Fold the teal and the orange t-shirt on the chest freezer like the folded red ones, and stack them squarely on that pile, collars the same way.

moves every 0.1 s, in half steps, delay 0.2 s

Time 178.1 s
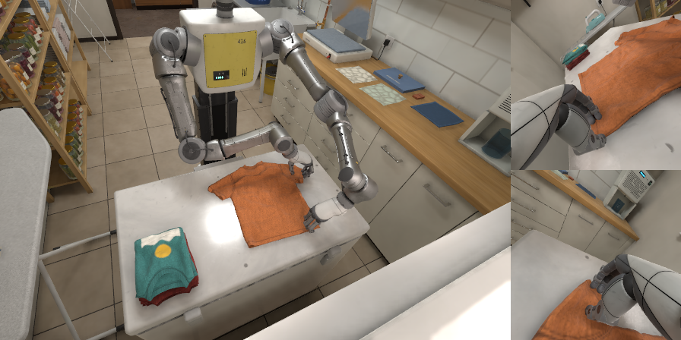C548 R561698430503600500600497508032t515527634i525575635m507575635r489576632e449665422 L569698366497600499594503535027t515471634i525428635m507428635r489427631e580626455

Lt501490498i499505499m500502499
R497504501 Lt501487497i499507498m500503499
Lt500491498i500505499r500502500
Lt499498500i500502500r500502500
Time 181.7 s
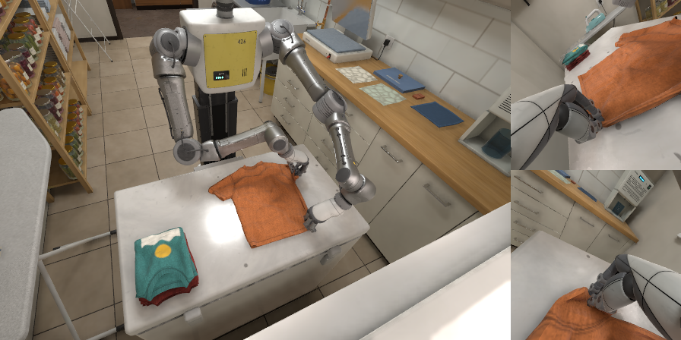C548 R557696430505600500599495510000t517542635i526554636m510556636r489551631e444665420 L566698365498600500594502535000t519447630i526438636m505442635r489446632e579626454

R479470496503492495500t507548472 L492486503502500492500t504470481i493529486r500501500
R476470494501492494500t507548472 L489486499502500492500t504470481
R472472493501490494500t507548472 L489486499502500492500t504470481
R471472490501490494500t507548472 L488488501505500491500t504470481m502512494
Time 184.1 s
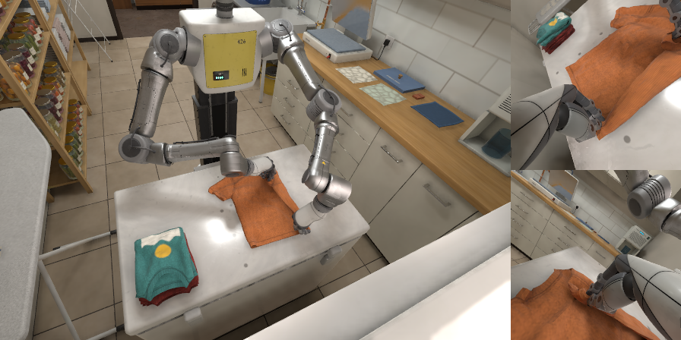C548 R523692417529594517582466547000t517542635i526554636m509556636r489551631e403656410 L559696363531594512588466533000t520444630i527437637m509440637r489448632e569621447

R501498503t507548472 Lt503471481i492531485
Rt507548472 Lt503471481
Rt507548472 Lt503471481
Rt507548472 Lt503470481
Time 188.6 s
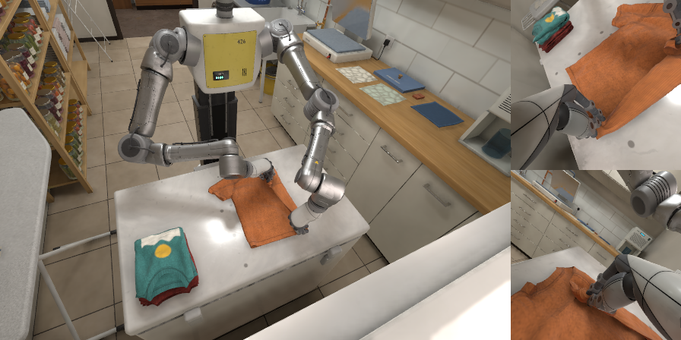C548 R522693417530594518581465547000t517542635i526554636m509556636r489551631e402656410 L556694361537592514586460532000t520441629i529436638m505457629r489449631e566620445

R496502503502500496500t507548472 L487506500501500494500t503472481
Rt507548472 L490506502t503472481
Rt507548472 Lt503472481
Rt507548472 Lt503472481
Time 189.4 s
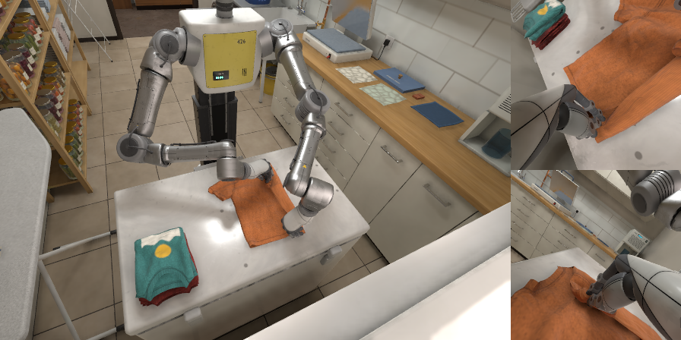C548 R521694416532593519580462547000t517542635i526554636m509556636r489551631e401657411 L552696360543589515583455531000t520441630i529436638m505457629r489449631e558620442

R502498501492500512500t499496498i500513501m499513499r500519502 L505492507496500516500t495521504i496498497m501476506r500484501
R501496503489500517500t498485499i499515499r500522501 L504492506494500521500t495530505i497489499m501475506r500485500
R499496502488500519500t497480500i499517498m500518500r500513499 L504492506490500524500t494534506i497490498m501483503r500491499
R497498501488500519500t498486501i499511499m500510500r500506499 L499496506489500526500t497519502i499492499m501490501r500492499
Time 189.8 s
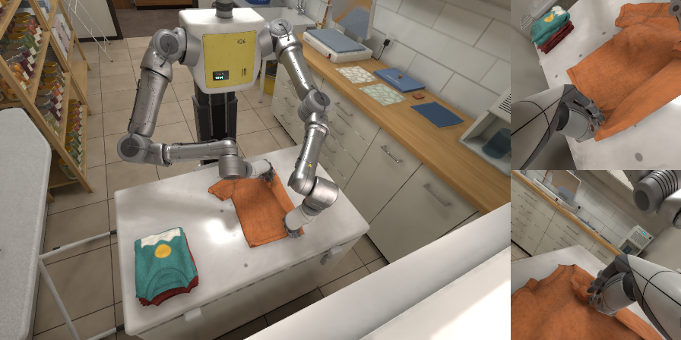C548 R521694416527595516582469548002t518543633i526561636m507562635r489565633e402656410 L552695360535593514587462532000t519449630i527435636m506441634r489436632e561620443

R496498498488500519500t499496500i499505500m500505500r500501499 L500500504489500526500t499505501i499499500e519508507
R495498497487500520500i500500501m500500501 L496502503492500525500t500498500i500501500
R491498495490500520500 L492500503493500523500m500499500
R487500495491500518500m500499500 L487498503492500520500
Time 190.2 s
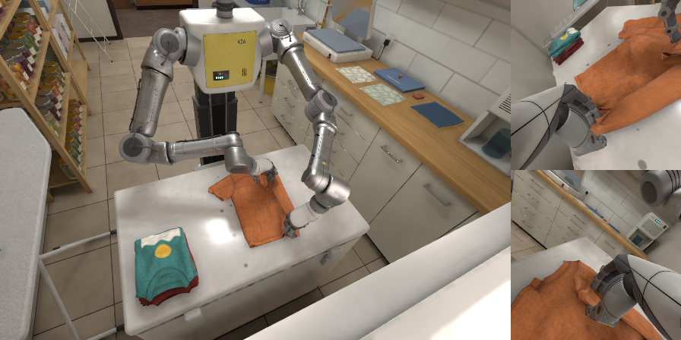C548 R520694415513599507585485550032t515527634i525575635m507575635r489574631e406652406 L551695359517598506592482534031t514474635i525426636m507427635r489427631e569623447

R485498494490500515500 L487498500492500520500
R483496494491500513500 L483500498493500519500
R480498492494500512500 L479498498494500515500
R479500489495500511500 L479496498496500512500
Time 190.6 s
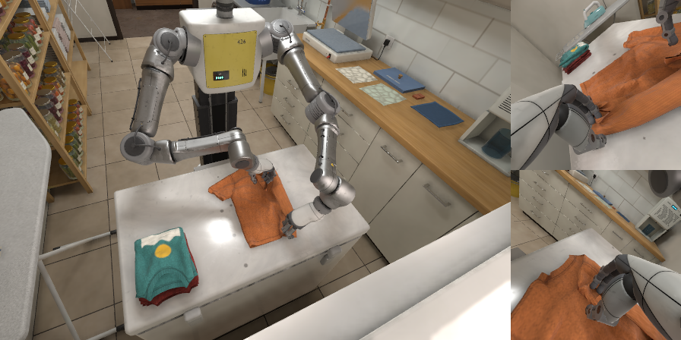C548 R517694413500600500586500551030t515527634i525574636m507574635r489574631e409648403 L548696358501600500594499535028t515472634i525427635m507427635r489426631e570625449

R479498489 L477496497498500508500
R478498491 L477496497
R476498490499500502500 L476496499
R474498489 L474496498
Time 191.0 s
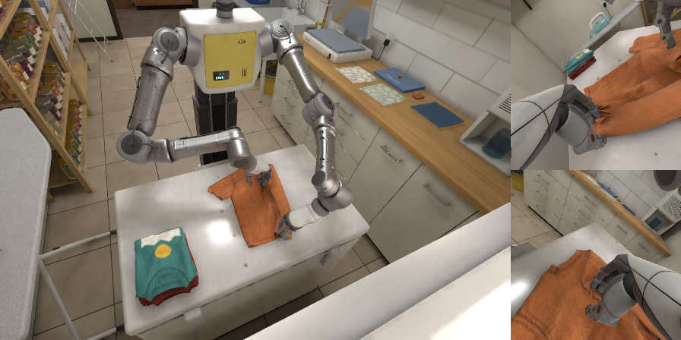C548 R512694410494600497586507550030t515527634i525574636m507574635r489574631e408645401 L543696356493600498594507534028t515472634i525427635m507427635r489426631e567626448

R475498487 L477496497
R475498487 L477496497
R477492488 L477492497
R478484491 L480484499
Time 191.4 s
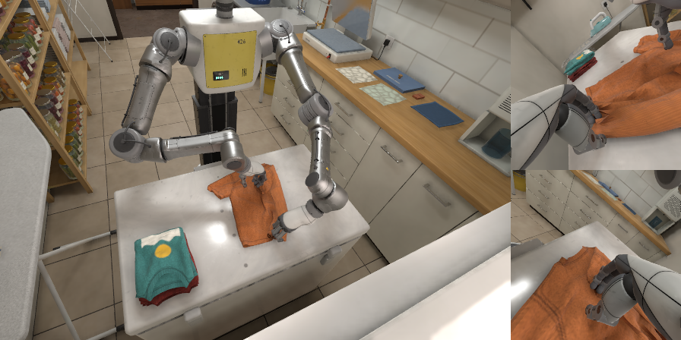C548 R506694407493600496586507550030t515527634i525574636m507574635r489574631e403644401 L538696355493600498594507534028t515472634i525427635m507427635r489426631e563626446

R482478495 L484476501
R487472495 L486468502
R490468497 L489466503
R494468499 L494466504
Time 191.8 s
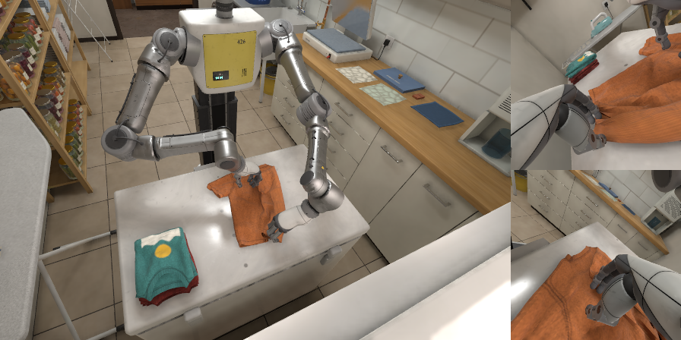C548 R501691405494600496586507550030t515527634i525574636m507574635r489574631e398641401 L534693353494600498594507535028t515472634i525427635m507427635r489426631e561625445

R496478500500500500500 L496474503
R499490502
hold
R501498503 L499496506
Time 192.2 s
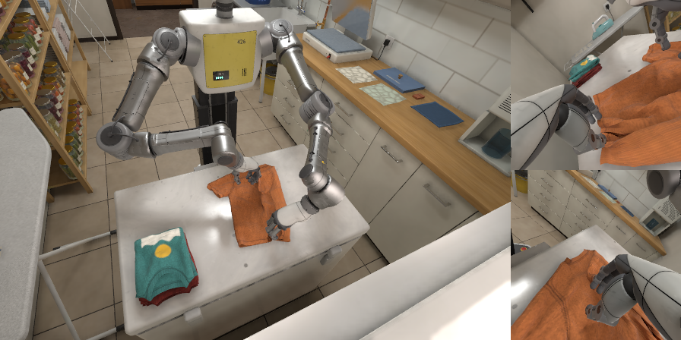C548 R500685404494600496586507550030t515527634i525574636m507574635r489574631e396637399 L532687352494600498594507535028t515472634i525427635m507427635r489426631e563623445

L499496506
hold
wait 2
L504498506
hold
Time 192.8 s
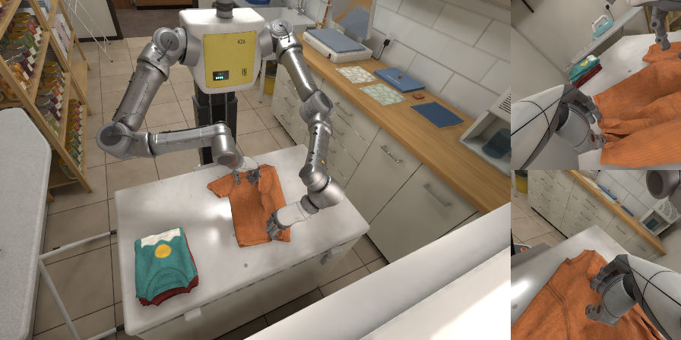C548 R500685404494600496586507550030t515527634i525574636m507574635r489574631e396637399 L532687353493600498594507534028t515472634i525427635m507427635r489426631e564623445

hold
hold
R495494484500504500500t500499501i500499500 L503496508498502499500t501496500i500502500m500504500r500503500
R487492464501508498500t500504499i500496499m500498499 L507496508498504499500t501495500i500506500m500505500r500504500
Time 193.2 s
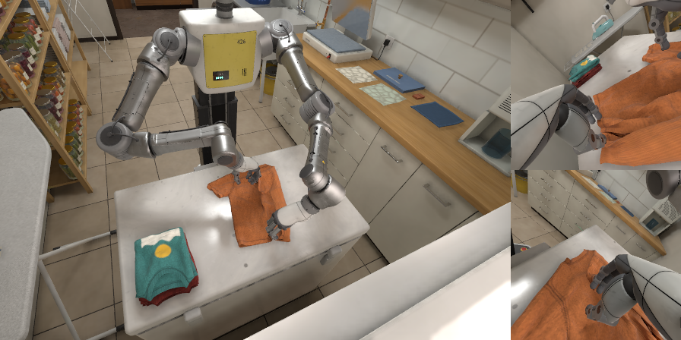C548 R500685404494600497586507550030t515527634i525574636m507574635r489574631e396637399 L532687353493600498594507534028t515472634i525427635m507427635r489426631e564623445

R484490449502510496500t500500501i500499500m500499500 L512496508500506500500t501495500i500509500m500505500r500504500
R484490440500512496500t500501500 L512496508500508500500t501496500i500504500m500505500r500505500
R485492429500514496500 L513498509500508500500t501496500i500504500m500505500r500504500
R487494424502516496500i500501500 L512498511501508498500t500499500i499500500m500501500r500505500
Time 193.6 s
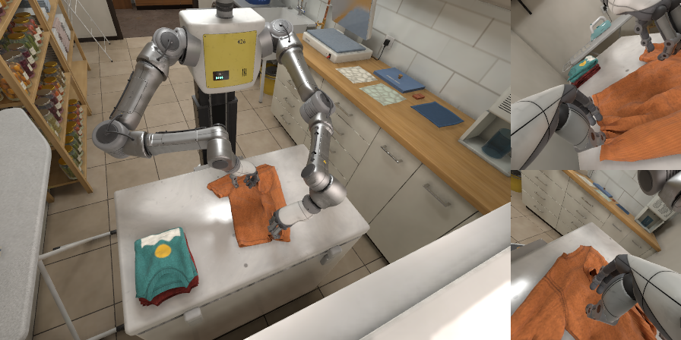C548 R498684399494600497588506547027t515529634i525572635m507573635r489574631e393635399 L534687353494600498594507532020t516468634i525431635m507431635r489429631e564623445

R492494419502516496500 L513496509499510497500t501490497i499506499m500502499r500503500
R496496419500516496500 L513496509498510499500t500499500i500501500m500501500r500501500
R504498419500516496500 L512498511501508498500t500496499i500502500m500502500
R510502420500512496500 L510498512501506498500t501488496i499506497m500505498
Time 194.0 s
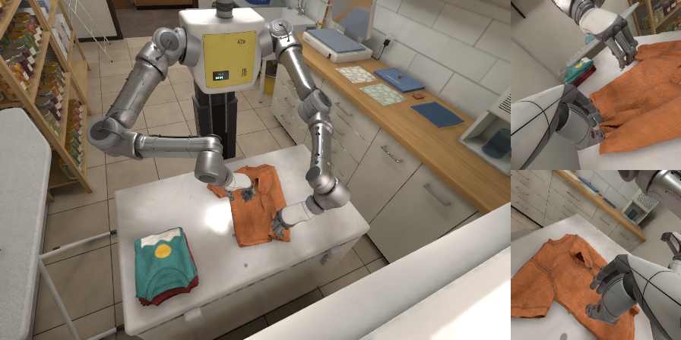C548 R495683380498600500593502536028t515528634i525573635m507573635r489574631e392633399 L537687354494600498597506525011t516463634i524436635m507435635r489435631e561621443

R515510422499510497500 L511498510t500502501i500499500m499500500
R517518428499508497500 L510502512501500498500m500499501r500501500e463482488
R520522436499506497500 L505502512i501496502e472492493
R519522442498506499500 L503502515e485504499
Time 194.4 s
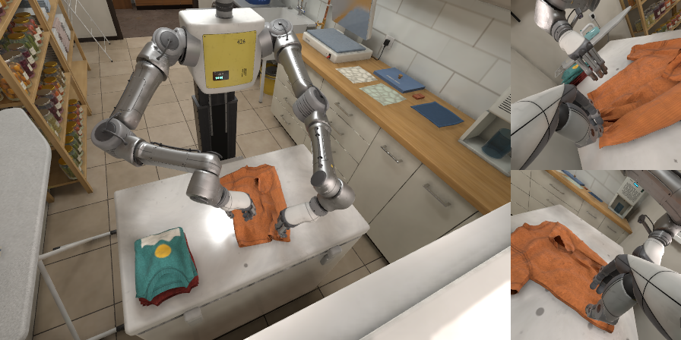C548 R496684363501600501596499527028t515528634i525573635m507573635r489574631e398632396 L539687354495600498598505521000t518454632i524441633m507439634r489435631e554616440

R518518453496506498500 L503502515499500497500e487502495
R516516465496504498500 L502502517e485496494
R508510484498502499500 Le493500496
hold
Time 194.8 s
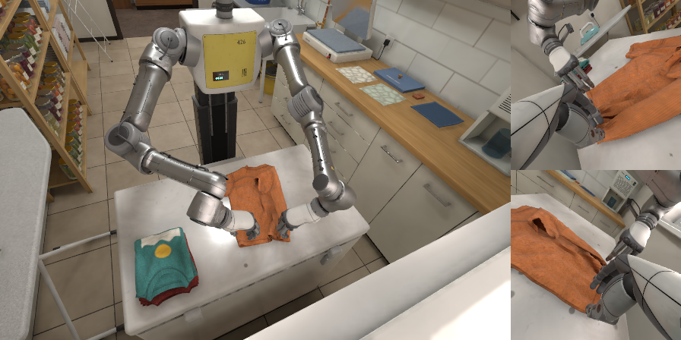C548 R500689348503600501598497522028t515528634i525573635m507573635r489574631e408633394 L541689354496600499598504521009t516462634i525437635m507436636r489436631e549615438

hold
hold
hold
hold
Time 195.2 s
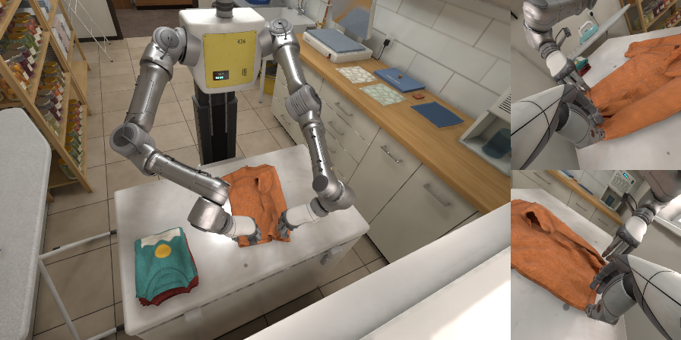C548 R501691345503600501598496521028t515528634i525573635m507573635r489574631e410633394 L541690355496600499598504521009t516462634i525437635m507436636r489436631e548614438

L499494511
hold
L499494511
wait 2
R503502504 L499500511500492500500e569558533
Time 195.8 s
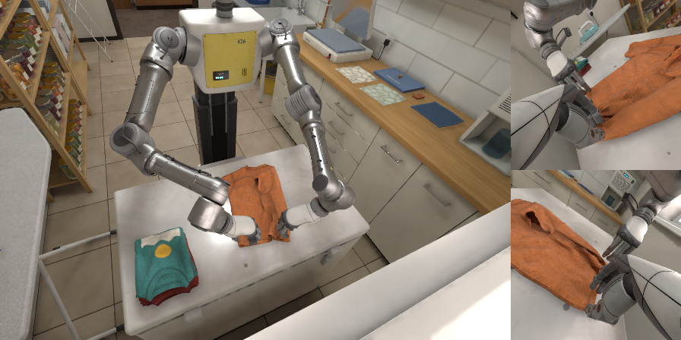C548 R501691345503600501598497521028t515528634i525573635m507573635r489574631e410633394 L541689354497600499598504521009t516462634i525437635m507436636r489436631e548614438

R503506504 L501504512500484500500
R507512504 L503514520499476502500
R504514505 L500514513499468502500
R500518504 L496516512499464502500e531558541
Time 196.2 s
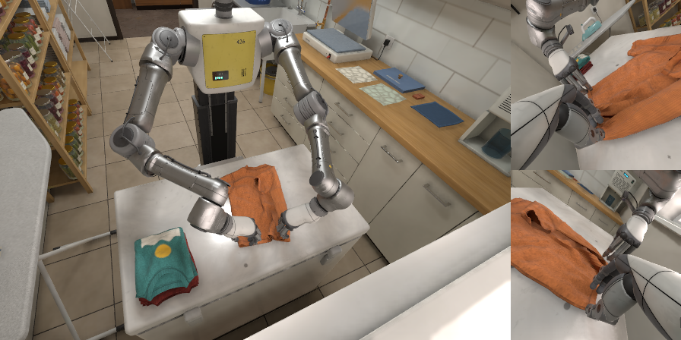C548 R501692345503600501598496521028t515528634i525573635m507573635r489574631e411634394 L541690354497600499597503525009t516462634i525437635m507436636r489436631e560624444

R501518503 L497516510499464502500
R503514504 L498514508500468500500
R503510504 L502510505500476500500
R501506503 L502506505499486502500
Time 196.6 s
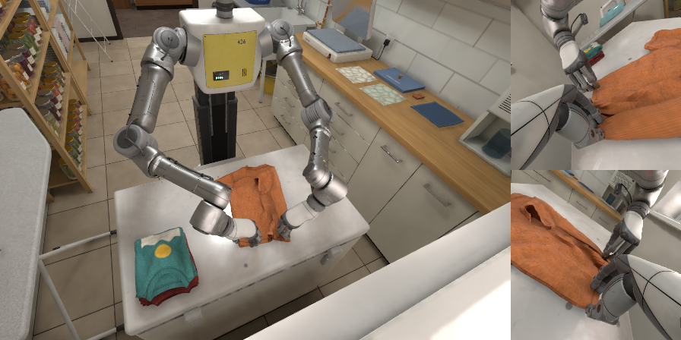C548 R502696345503600501598497521028t515528634i525573635m507573635r489574631e412636395 L541694356497600498586503550009t516462634i525437635m507436636r489436631e570637454

L500502504
L498498504498500499500
hold
hold
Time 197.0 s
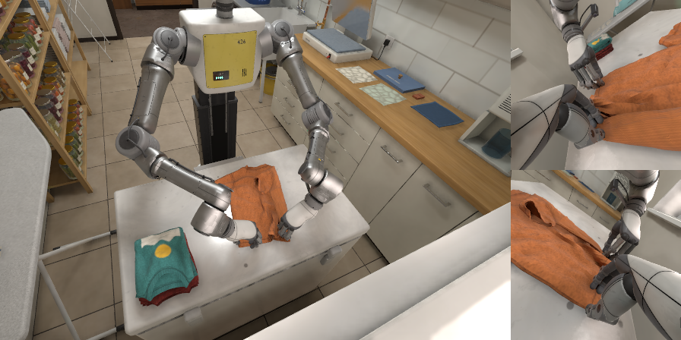C548 R503698345503600501598497521028t515528634i525573635m507573635r489574631e413636395 L541696357497600498580504560009t516462634i525437635m507436636r489436631e571641458

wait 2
L501498503
L500500500
L500500500
hold
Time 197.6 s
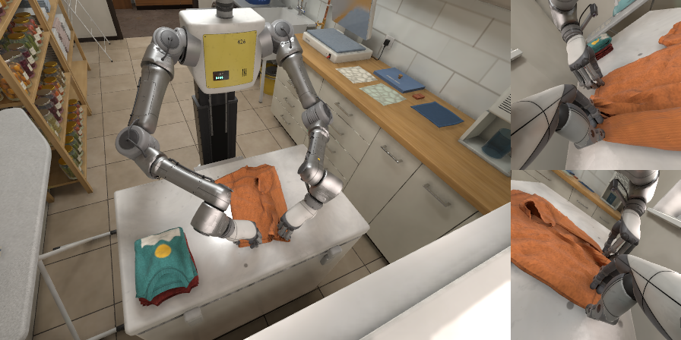C548 R503698345503600501598497521028t515528634i525573635m507573635r489574631e413636395 L541696357497600498580504560009t516462634i525437635m507436636r489436631e571641458

hold
hold
R501500503 L501500503
hold
R501500503 L501500503
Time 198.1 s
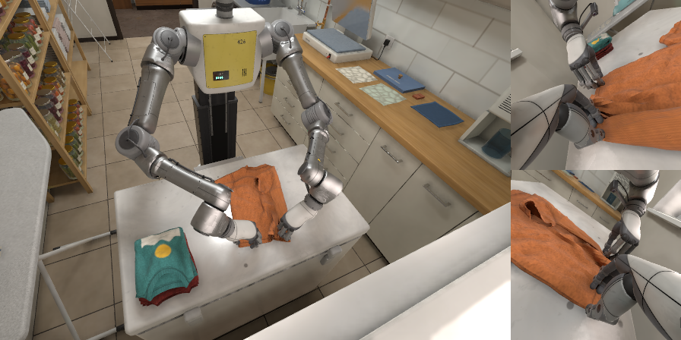C548 R503698345503600501598497521028t515528634i525573635m507573635r489574631e413636395 L541696356497600498580504560009t516462634i525437635m507436636r489436631e571641458

R501502503m500501500 L501502503
hold
hold
R501504503t500499500 L501502503
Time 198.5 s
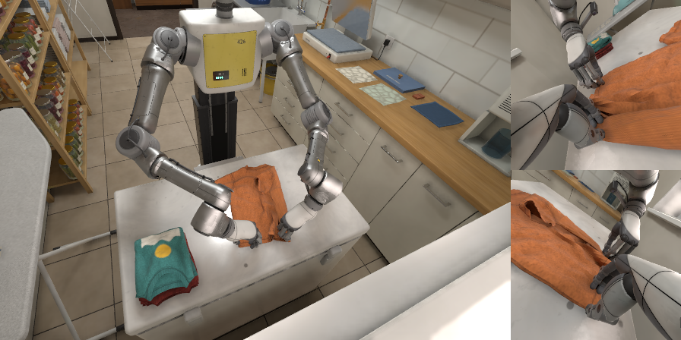C548 R503698345503600501598497521028t515528634i525573635m507573635r489574631e413636395 L541697356497600498580504560009t516462634i525437635m507436636r489436631e570641457

Li500499500
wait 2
Rt500502500i500497500m500497500r500496500
R504502505t501504500i500495500m500496500r500495500 L499500502
R507502504m500496500r500495500 L499502502
